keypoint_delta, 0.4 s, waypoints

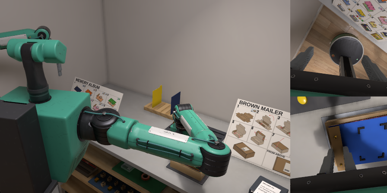R 176 802 1039, 0 100 -1, 79 0 -61, 21. L -514 499 1300, 0 100 0, 98 0 -22, 110. Base. Camera 893, 0 44 90, 100 0 0

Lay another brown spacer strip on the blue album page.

R500505500506501494493501505 L500500500500500500500500500 B500500500
